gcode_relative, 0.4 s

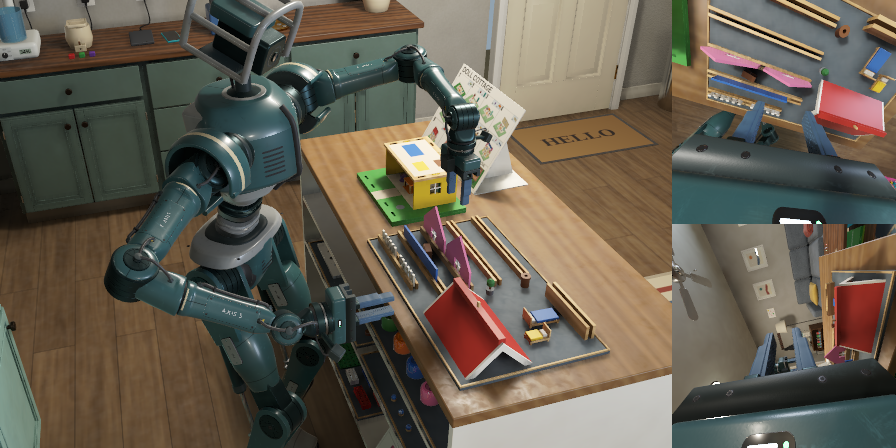R 489 -286 275, 74 68 -1, -1 0 -100, 24. L 490 210 256, 0 -1 -100, 73 -68 1, 54. Base. Camera 892 -1388 1213, -35 77 -54, 91 40 -2

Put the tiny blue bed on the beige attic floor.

M100 (base) 61.5 -66.7 -3.9
